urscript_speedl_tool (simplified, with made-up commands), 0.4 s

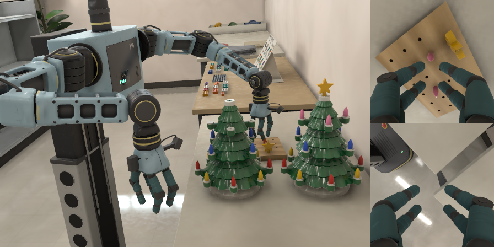R -108 443 752, 0 100 0, 66 0 -75, 38, tips 18 -27 131, 19 27 131, -19 27 131, -19 -27 131. L 253 568 1401, -1 100 0, -61 0 -80, 22, tips 19 19 131, 19 -19 131, -19 -19 131, -19 19 131. Base. Camera 1406, -3 33 94, 100 9 0

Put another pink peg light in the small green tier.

right: speedl(in_tool([0.000, 0.000, 0.000, 0.00, 0.00, 0.00]), a=5)
right: rq_move(169)
right: set_thumb([0.000, 0.000, 0.000])
right: set_index([0.000, 0.000, 0.000])
right: set_middle([0.000, 0.000, 0.000])
right: set_ring([0.000, 0.000, 0.000])
left: speedl(in_tool([0.001, 0.001, -0.002, 0.00, 0.00, 0.00]), a=5)
left: rq_move(206)
left: set_thumb([0.000, 0.000, 0.000])
left: set_index([0.000, 0.000, 0.000])
left: set_middle([0.000, 0.000, 0.000])
left: set_ring([0.000, 0.000, 0.000])
set_base([0.000, 0.000, 0.000])
